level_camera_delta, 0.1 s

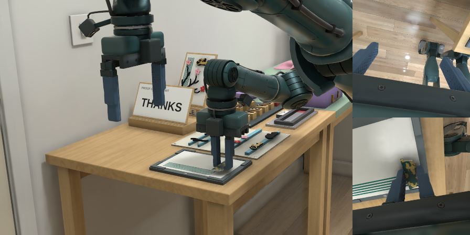R 92 389 1047, 1 100 1, 83 0 -55, 21. L -73 188 798, 0 100 0, 57 0 82, 110. Base. Camera 420, -1 26 97, 100 4 0

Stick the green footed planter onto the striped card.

R500508500500500500479 L500500500 B500500500
